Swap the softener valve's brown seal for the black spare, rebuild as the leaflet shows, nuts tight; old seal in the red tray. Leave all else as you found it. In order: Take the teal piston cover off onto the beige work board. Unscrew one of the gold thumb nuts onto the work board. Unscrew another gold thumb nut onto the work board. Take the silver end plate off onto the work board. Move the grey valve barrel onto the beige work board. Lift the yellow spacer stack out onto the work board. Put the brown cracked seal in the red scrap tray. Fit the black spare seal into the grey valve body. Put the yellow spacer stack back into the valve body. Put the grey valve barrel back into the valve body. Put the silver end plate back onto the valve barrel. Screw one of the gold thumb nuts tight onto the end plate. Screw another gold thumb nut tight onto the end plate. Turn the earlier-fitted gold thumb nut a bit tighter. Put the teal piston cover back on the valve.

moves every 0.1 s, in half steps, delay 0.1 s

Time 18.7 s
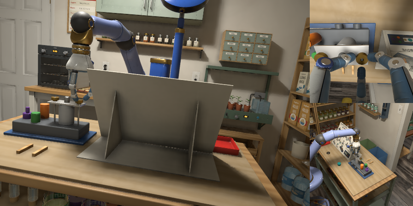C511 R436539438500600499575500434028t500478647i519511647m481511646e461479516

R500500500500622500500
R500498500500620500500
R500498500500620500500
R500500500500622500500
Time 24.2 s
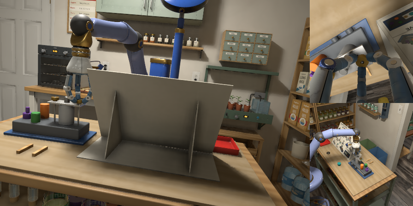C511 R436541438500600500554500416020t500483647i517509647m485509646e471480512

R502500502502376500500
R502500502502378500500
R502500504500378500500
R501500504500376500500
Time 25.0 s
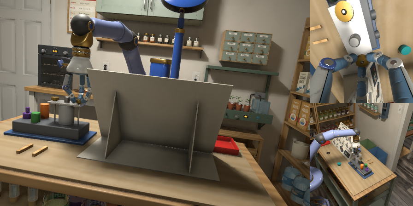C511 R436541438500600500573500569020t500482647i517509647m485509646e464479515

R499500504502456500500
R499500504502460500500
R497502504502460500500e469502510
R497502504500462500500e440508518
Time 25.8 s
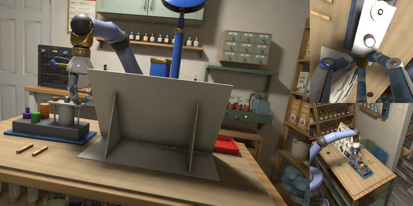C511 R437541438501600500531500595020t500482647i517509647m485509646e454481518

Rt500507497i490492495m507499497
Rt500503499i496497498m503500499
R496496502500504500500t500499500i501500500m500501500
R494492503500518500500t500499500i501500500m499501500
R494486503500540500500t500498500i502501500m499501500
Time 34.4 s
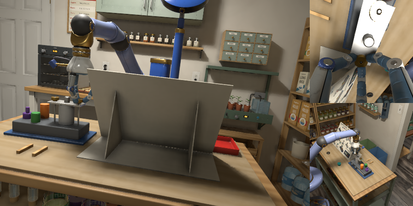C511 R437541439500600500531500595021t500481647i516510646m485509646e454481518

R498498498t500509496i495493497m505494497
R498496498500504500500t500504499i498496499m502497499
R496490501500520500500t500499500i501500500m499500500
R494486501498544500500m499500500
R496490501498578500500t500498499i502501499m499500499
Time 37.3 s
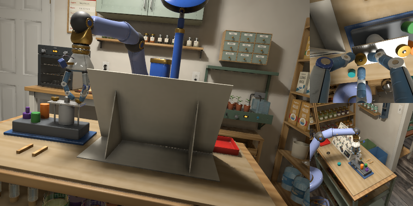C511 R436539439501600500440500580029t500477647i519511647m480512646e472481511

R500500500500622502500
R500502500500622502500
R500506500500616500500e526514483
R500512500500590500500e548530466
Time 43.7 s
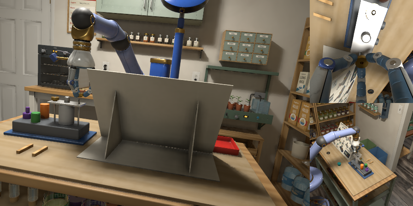C511 R437535440500600500537500593020t500482646i516509647m484509646e455480519

R500512564500584500500
R500520566500596500500
R500522563500598500500
R501524556500598500500
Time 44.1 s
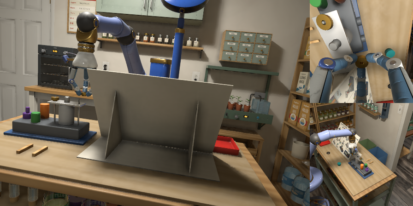C511 R436537452500600500581500559020t500482646i516509647m484509646e460471530

R501524554500598500500
R500526550500598500500
R500530548500600500500
R500534546500600500500
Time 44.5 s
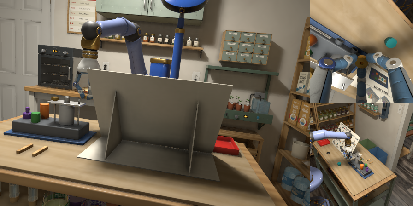C511 R437543464500600499600500491020t500482646i516509647m484509646e466466539

R499536542500600500500
R501540538502598498500
R501546536502598498500
R500552530500598500500
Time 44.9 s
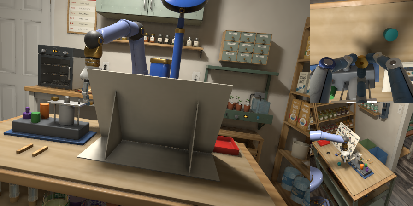C511 R437551473500600500568500427020t500482646i516509647m484509646e469464544

R499556526500598502500
R501562522500594500500
R500564516500586500500
R499556510500570500500
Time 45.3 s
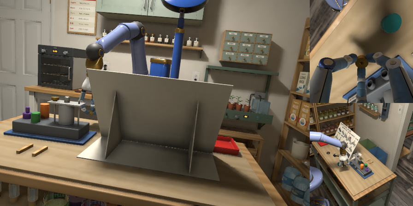C511 R437563478500600500505500400020t500482646i516509647m484509646e470464544

R501544504500548500500
R500530500500526500500
R500520500
R500512500
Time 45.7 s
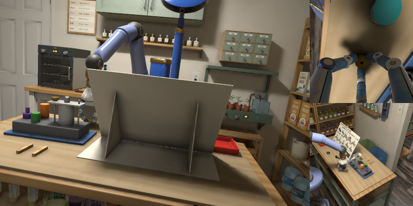C511 R437573480500600500467500406020t500482646i516509647m484509646e468465540

hold
hold
Rt500504499i493495497m505498498
Rt500499500i500499500m501500500
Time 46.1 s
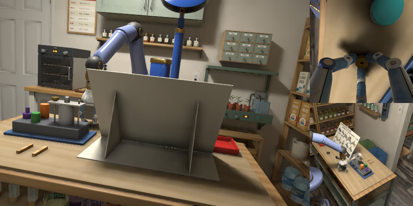C511 R437574480500600500466500406020t500482646i516509647m484509646e468466539

Ri501500500m499501500
Rt500499500i502501500m499501500
Rt500498500i502501500m498501500
Ri502501500m498501500
Rt500498500
Rt500498500i503502501m499501500
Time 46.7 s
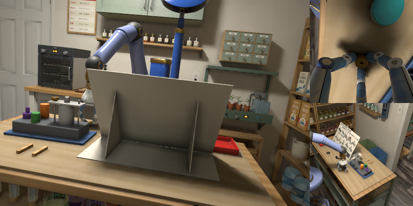C511 R437574480500600500467500406026t500479646i518510646m481511646e468466539

R500496500
R500488500
R500468500500516500500i502501500
R498444498500546500500i500500499
R495426491500574500500
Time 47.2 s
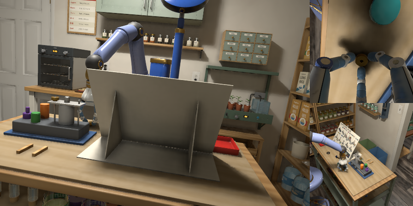C511 R437571480500600500463500407029t500478646i520512647m481511646e468465541

R490418483500592500500
R485422476500602500500t500499500
R482430470500606500500
R479440464500606500500
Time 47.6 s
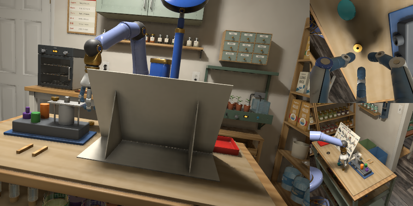C511 R435555477500600500416500446029t500477646i520512646m481511646e471464543

R475446459500606500500
R474456455500606500500
R471460449500606502500
R469466447500606502500
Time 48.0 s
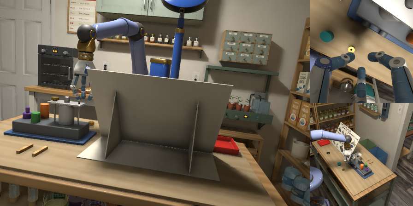C511 R429542467500600500405500530030t500477646i520512646m481511646e469467535

R467472444500604500500
R464476440498604500500
R462476436498606502500
R461480434500600502500
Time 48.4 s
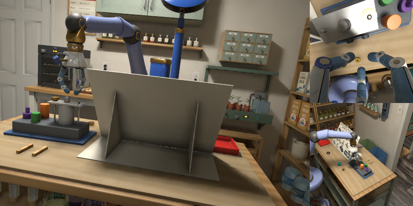C511 R422536455501600500453500588030t500477646i520512646m481511646e464475521

R463488434500590500500
R467500444498574500500
R477514461498552502500
R487516477498530502500
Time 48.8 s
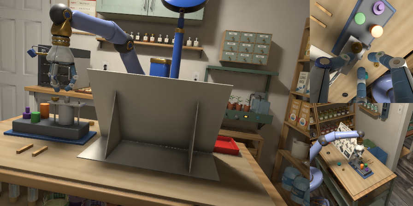C511 R415534443501600500511499599030t500477646i520512646m481511646e458487508

R495510491500514500500
hold
R498500500
hold
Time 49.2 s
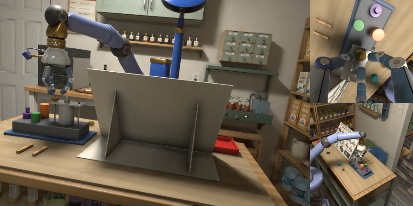C511 R414536441500600501521499598030t500477646i520512646m481511646e457489507

hold
R500512500
R502524498
R502528498
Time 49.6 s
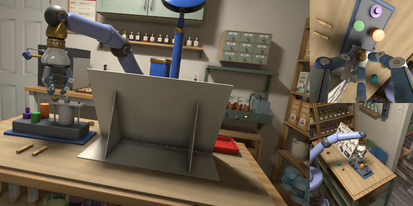C511 R414537441500600500520499598030t500477646i520512646m481511646e457489507

R500520498
R500510500
hold
hold
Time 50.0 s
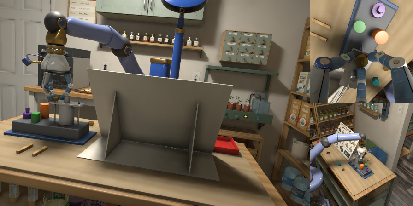C511 R414541440500600501520499598030t500477646i520512646m481511646e458488507

hold
R500500500
Rt500502500i499499500m502499500
Rt500505500i497498500m504498500
hold
Rt500505500i497498500m504498500
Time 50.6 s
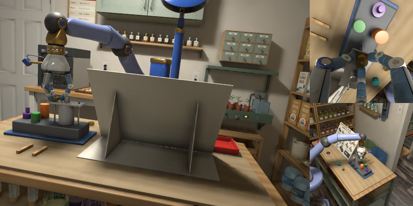C511 R414541440500600500520499598024t500480647i518510646m483510646e458488507

Rt500499500i501500500m501499500
Rt500503498i496498498m504498498
Rt500507497i492496496m508495496
Rm507496496
R500498500500494500500
R500498500500464500500
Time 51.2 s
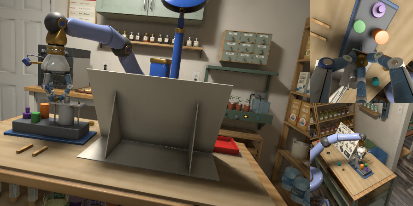C511 R414542440500600500520499598022t500481646i517510646m485509646e458488507

R500498500500430500500
R500498502500402500500i494495497m508496496
R500498502500386500500t500506497i493494497m509495496
R500498500500378498500t500507496i492493496m510495495
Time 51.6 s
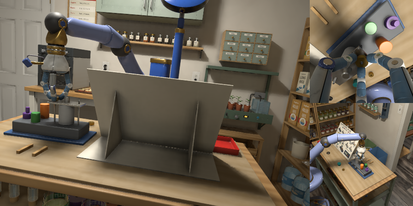C511 R414542440500600501466499594022t500482646i517511646m484509646e457488508

R498498500500376498500t500508497i491493496m511495495
R500498500500376500500t500508497
R500498500500376500500i492494496
R500498498500376500500
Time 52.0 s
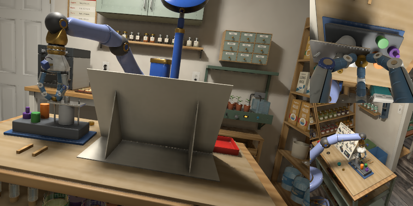C511 R414541440500600500405500532021t500482646i516510646m484509646e455487510

R500500498500378500500
R500500500502378500500
R500498498502378500500
R500498498502376498500
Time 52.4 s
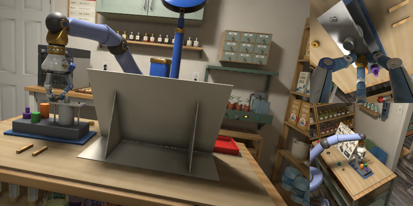C511 R414541440499600500416500446021t500481646i516510646m484509646e453487511

R502500500500378498500
R502500500500378498500
R502498500500378500500
R502500498500376500500i493494496e481506508
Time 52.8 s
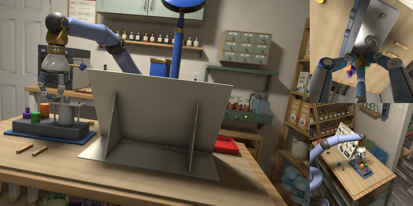C511 R414541440500600500489500401021t500481647i516510646m484508646e450487513

R502500500500376500500
R502500500502378500500
R504502499502376500500t500509496i497488496m512499495
R504502499500376500500
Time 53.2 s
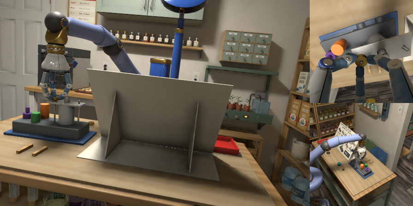C511 R414541440500600500571500429021t500481646i514512646m483506646e446488514

R504500501500376500500
R504500501500376500500
R504500501502376500500
R502502504502378500500i493492496m510500496
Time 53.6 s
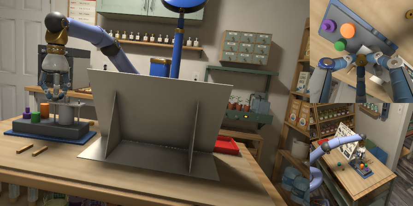C511 R414541440500600499599500512021t500481647i517509646m485507645e444489515

R502502504500382500500
R501500504500406500500
R500500502500436500500
R500502502502450500500
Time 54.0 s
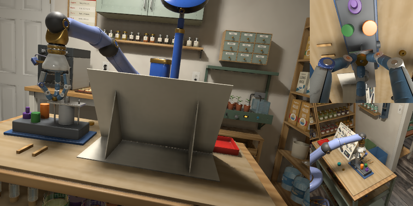C511 R414541440500600500561500579020t500481646i518510646m486506645e441490516

R500504502502452500500i492490495m510502497
R500506502502454500500e475512507
R500504502500470500500e469514510
Ri491492495m507499497
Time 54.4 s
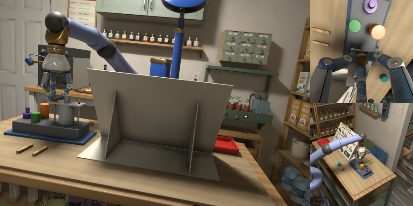C511 R415541440501600500536500593021t500481646i519509646m487509645e439491516

R498502502500498502500
hold
Rt500507497i491493495m506499497
R498500502t500503499i496497499m503499499
R498498502500502500500t500499500i501500500m500501500
R496494501500516500500t500499500m499501500
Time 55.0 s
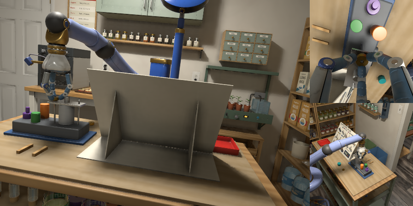C511 R415541440500600500533500594021t500481646i519509646m486509646e437492517

R494488501500538500500t500499500i502500500m499501500
R496490501500570500500t500499500i502501500
R498494500500602500500i501501500m500500499
R500498500500618500500
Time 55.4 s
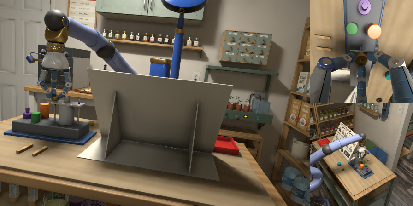C511 R414539440500600500558500582025t500479647i521509647m484510646e438492516

R500500500500620500500i499500500
R500500502500622500500t500499500m497501501
R502498500500624500500i499501500
R500498500500620500500m497501501
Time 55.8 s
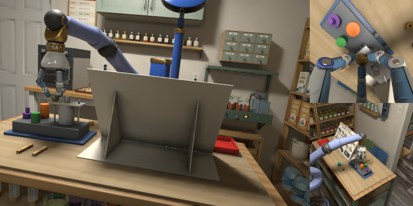C511 R414539440500600500600500508026t500478647i520510647m484510645e441490516

R500500500500622500500e508498497
R500500500500622500500
R500500500500622502500
R502498500500622502500
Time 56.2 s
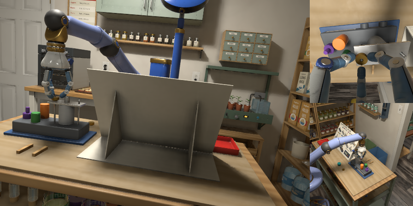C511 R414539440500600500569500428028t500478647i520511647m481511646e443489515

R500498500500620500500
R500500500498620500500
R500502500500624500500
R500500502500624500500
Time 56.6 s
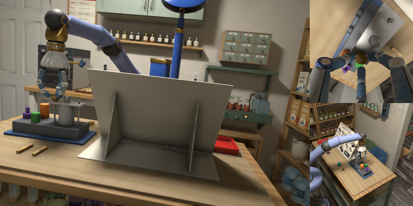C511 R414539440500600500488500401028t500478647i520511647m481511646e446488514

R500498500498624500500
R500498500498620502500
R500498500500620500500
R500500500500622500500
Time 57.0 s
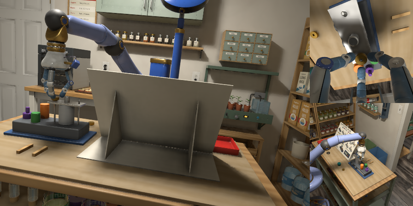C511 R414539440500600500415500448028t500478647i520511647m481511646e449488513

R500500500500622500500
R500498500498622500500
R500500500498620502500e506496499
R500500500500622502500
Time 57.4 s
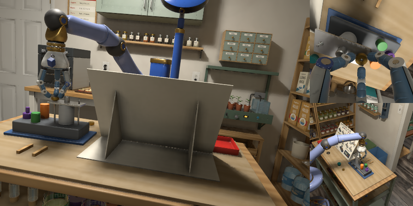C511 R414539440500600500406500534028t500478647i520511647m481511646e451488511

R502500500500624500500
R502502500500622500500
R500504502500620500500
R500510500498598500500
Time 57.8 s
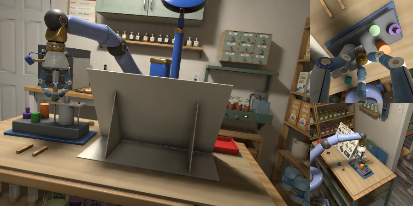C511 R414539440500600500467500594028t500478647i520511647m481511646e453488510

R500514500498568502500
R500510500500536502500
hold
hold
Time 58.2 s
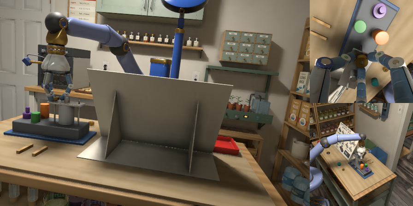C511 R414541440500600500520500598028t500478647i520511647m481511646e455487510

hold
Rt500505500i496498500m503498500
Rt500506500m504498500
Rt500506500i496498500m504498500
Rt500502499i498499499m501499499
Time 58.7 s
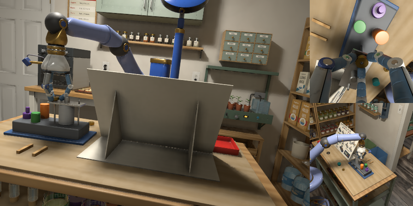C511 R414541440500600500520500598023t500482647i518510647m483510647e455487510

Rt500505497i494497497m505497497
Rt500508496i490494495m510494495
R500498502500488498500t500509496i489494495m511494495
R500498502500454498500i489494494
R500498500500420500500
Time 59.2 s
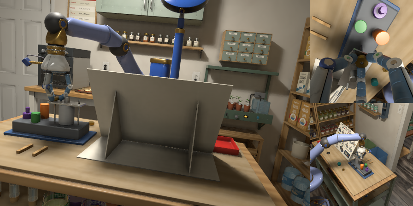C511 R414542440501600500513500599021t500482647i516510646m484509646e455487510

R502498500500396500500
R502498502500384500500i490493495m511496495
R502498502500378500500
R502498502500376500500
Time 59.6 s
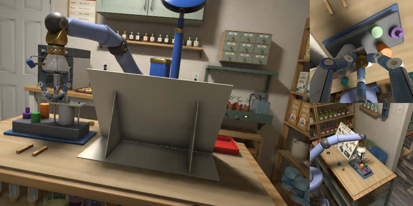C511 R414542440500600500440500580021t500483646i516510646m484509646e453487511

R500498502502378500500
R500498502502378500500
R500498502500378498500
R502498502500378498500
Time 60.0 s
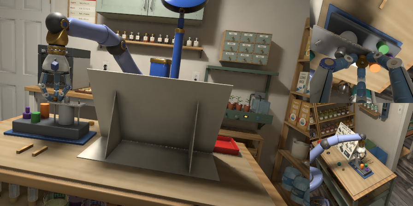C511 R414542440500600500400500504021t500483646i517510646m484509646e451487512

R502498500500376500500
R502498500500376500500e481502508
R500498502502378500500
R500498500502378500500
